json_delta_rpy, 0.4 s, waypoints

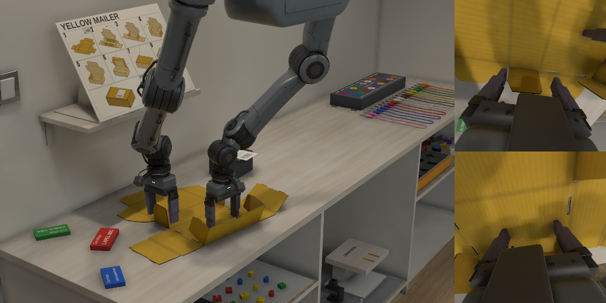R 256 -32 15, 0 0 -100, 0 -100 0, 93. L 360 116 45, -7 1 -100, -100 4 7, 94. Base. Camera -1129 1363 969, 65 -67 -35, -72 -70 -1

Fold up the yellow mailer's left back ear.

{"right": {"position": {"x": -3.3, "y": -0.8, "z": -7.8}, "rotation": {"roll": 0.0, "pitch": 0.1, "yaw": 0.0}}, "left": {"position": {"x": -19.0, "y": 2.4, "z": 16.4}, "rotation": {"roll": -0.2, "pitch": 1.1, "yaw": 0.0}}, "base": {"forward": -0.1, "left": -0.1, "turn_left": 0.0}}
